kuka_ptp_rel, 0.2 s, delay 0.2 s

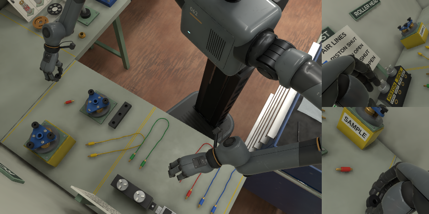R joints 62 76 -114 71 12 18 82, 591 -455 938, 1 0 -100, 92 40 0, 19, tips 17 29 123, 25 65 125, 6 64 124, -14 43 56. L joints -23 104 -20 127 -54 -17 134, 448 261 1071, 37 -9 -93, -84 39 -37, 36, tips 17 -21 124, 26 -73 125, 6 -73 125, -13 -40 67. Torso joints 816. Camera 597 357 2023, -24 -32 -92, -78 62 -1

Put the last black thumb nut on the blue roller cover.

R: PTP_REL {A1 4.42, A2 0.02, A3 -2.31, A4 5.62, A5 -4.26, A6 -1.42, A7 2.03}
R: GRIP(4.2)
L: PTP_REL {A1 0.03, A2 0.08, A3 -0.06, A4 0.10, A5 0.11, A6 -0.11, A7 -0.10}
L: GRIP(35.2)
